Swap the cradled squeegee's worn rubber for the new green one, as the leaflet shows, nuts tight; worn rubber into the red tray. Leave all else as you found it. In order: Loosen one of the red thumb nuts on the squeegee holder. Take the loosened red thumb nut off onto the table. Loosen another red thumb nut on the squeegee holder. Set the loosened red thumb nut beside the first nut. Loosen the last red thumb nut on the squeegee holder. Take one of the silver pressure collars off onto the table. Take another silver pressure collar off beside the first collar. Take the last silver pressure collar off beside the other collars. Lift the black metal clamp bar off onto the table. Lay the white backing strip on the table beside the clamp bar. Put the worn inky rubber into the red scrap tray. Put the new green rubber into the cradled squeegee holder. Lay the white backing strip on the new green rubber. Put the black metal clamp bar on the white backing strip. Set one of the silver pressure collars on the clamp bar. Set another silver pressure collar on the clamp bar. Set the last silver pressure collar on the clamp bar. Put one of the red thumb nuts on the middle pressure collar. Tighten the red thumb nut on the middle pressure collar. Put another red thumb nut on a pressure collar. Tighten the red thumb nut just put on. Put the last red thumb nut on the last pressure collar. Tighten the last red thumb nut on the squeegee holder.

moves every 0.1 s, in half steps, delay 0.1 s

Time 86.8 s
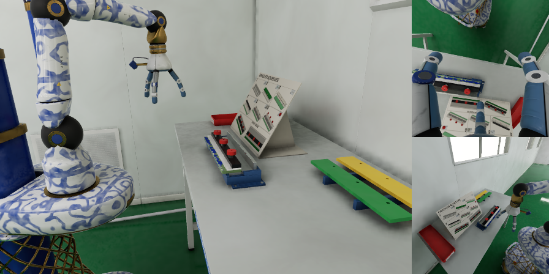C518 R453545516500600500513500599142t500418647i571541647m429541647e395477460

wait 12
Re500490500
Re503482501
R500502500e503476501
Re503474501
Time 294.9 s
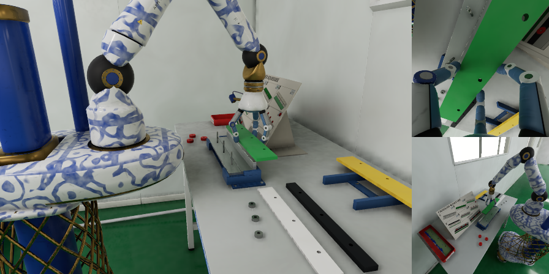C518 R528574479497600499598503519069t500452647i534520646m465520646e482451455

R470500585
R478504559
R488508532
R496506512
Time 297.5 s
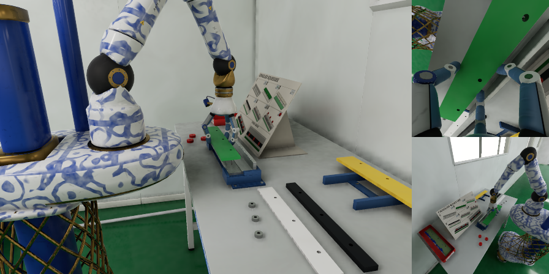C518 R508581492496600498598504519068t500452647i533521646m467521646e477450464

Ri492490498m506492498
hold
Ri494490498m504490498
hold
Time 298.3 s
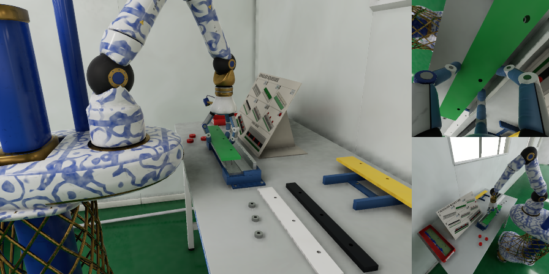C518 R508580492496600498598504519065t500453647i531521646m470521646e476450463

R501498502
hold
R499500503i496489497m503490498
R496500501
hold
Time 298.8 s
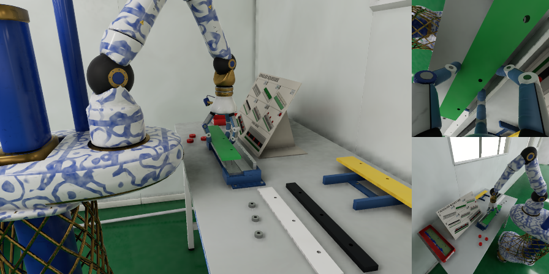C518 R508580492496600498598504519065t500452647i531521646m469521646e476450464

R497498497i497488498m502490498
hold
R502498499
R502500499
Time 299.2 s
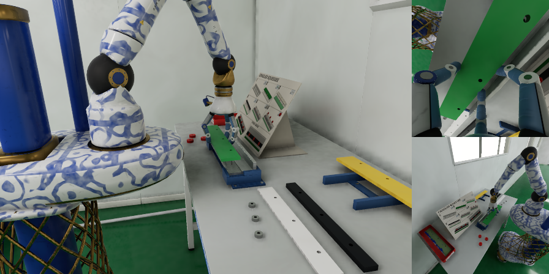C518 R507580492496600498598504519066t500452647i531521645m469521646e476450464

R500502500
R500506500
R500508500i497489498m501490498
R500510500
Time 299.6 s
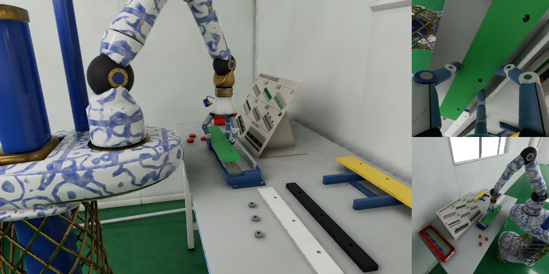C518 R508581492496600498598504519066t500452647i531521645m469520646e477451464

R500510500
R500510500i498489498m500490499
R500510500
R500510500
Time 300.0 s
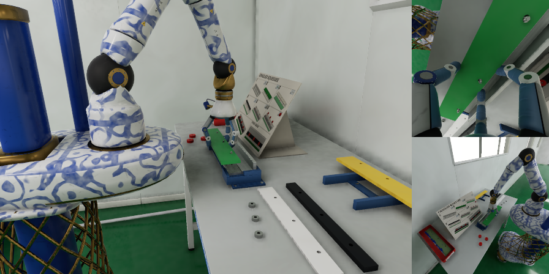C518 R508584492496600498598504519066t500452647i531521645m469520645e479452466

R499510498
R499510498
R500510500
R498512501
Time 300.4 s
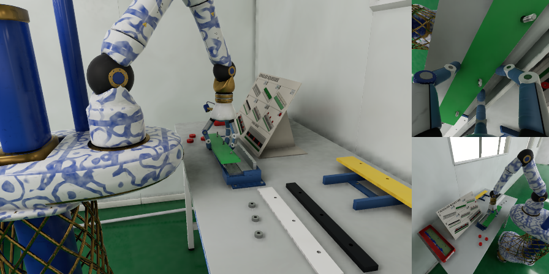C518 R508586492496600497598504519066t500452647i531521645m469520645e480454467

R498512501
R500510500
R500510500
R500510500
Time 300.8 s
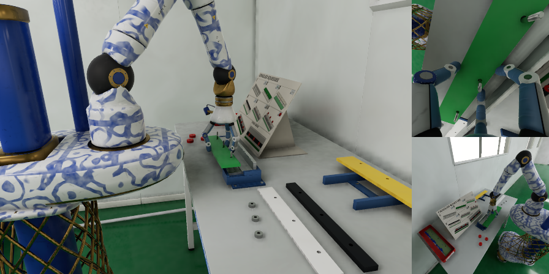C518 R508589492496600498598504519066t500452647i531520645m469520646e481455468

R499510498
R500498500
hold
hold
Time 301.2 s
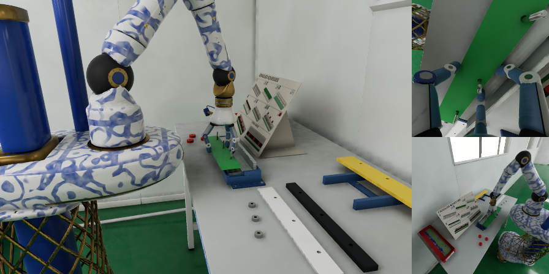C518 R508589492496600498598504519066t500451647i531520645m468520645e481455468

hold
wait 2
R497500499t500510499i498495500m501496500
R497502499t500502500i500499500m500499500
Rt500499500i501500501m499500501
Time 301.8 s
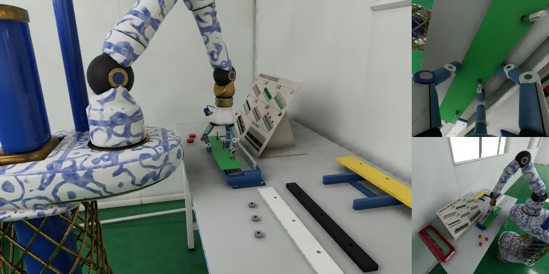C518 R508589492496600498598504519066t500451647i531521645m469521646e481455468

R500500500t500498500m498500501
Rt500498500i503500502m497500501
R500498500t500497500i503501501m497500501
Rt500493500i513505502m488505501
